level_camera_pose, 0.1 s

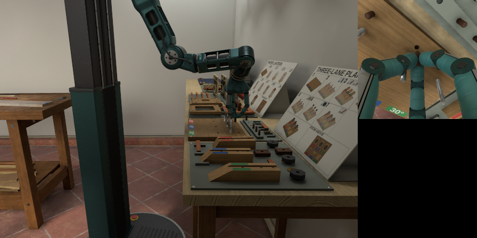R 230 257 993, 1 100 0, 14 0 -99, 3, tips 0 -9 152, 10 6 152, -7 4 152. Base. Camera 321, 0 26 96, 100 1 0
R557564498501600500514500401003t500500500i500500500m500500500 B500500500

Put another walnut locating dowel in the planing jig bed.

R557567498505600497514497401000t500509495i488492492m513493491
